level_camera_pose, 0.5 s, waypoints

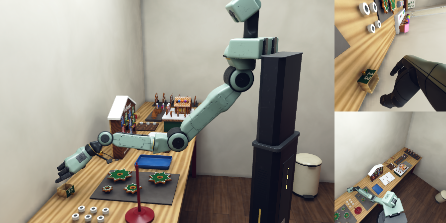R -501 661 1239, -71 64 29, -37 1 -93, 46, tips 19 11 149, 19 101 150, 8 52 89, -14 49 80. Base. Camera 1611, -1 28 96, 100 2 0
R375665560429564529463501407046t500500500i500500500m500500500r500500500 B500500500

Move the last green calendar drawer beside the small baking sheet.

R374682561429564528463500407047
